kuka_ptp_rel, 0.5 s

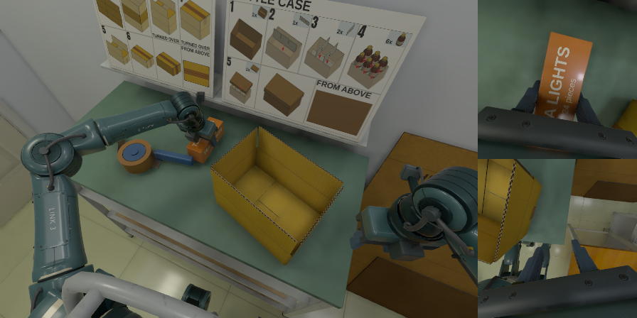R joints 136 50 -101 100 -56 107 35, 386 -234 208, 2 2 -100, 31 -95 -1, 50. L joints 122 38 -124 80 -73 69 34, 594 259 52, 29 0 -96, -2 -100 -1, 55. Torso joints 220. Base. Camera 167 -62 679, 52 24 -82, 41 -91 -1

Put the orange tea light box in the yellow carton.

R: PTP_REL {A1 -3.33, A2 3.38, A3 6.96, A4 -0.68, A5 0.35, A6 -2.21, A7 -32.25}
L: PTP_REL {A1 8.66, A2 1.83, A3 4.58, A4 0.38, A5 4.49, A6 10.96, A7 -5.70}
L: GRIP(48.5)
